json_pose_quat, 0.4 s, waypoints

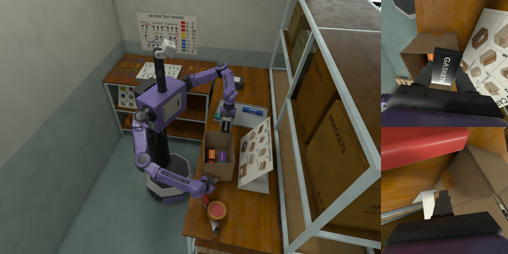R 631 -219 81, 12 80 -59, -91 33 25, 0. L 518 71 261, 11 -24 -96, 91 42 0, 54. Base. Camera 927 -859 1276, -42 56 -72, 81 59 -1
{"right": {"position": [0.631, -0.219, 0.081], "rotation": [0.293, -0.467, 0.760, 0.346], "gripper": 0.000}, "left": {"position": [0.518, 0.071, 0.261], "rotation": [0.114, 0.532, 0.836, -0.074], "gripper": 0.054}, "base": [0.000, 0.000, 0.000]}

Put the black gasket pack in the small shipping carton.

{"right": {"position": [0.631, -0.219, 0.082]}, "left": {"position": [0.543, -0.093, 0.274], "rotation": [0.105, 0.497, 0.860, -0.059], "gripper": 0.049}}
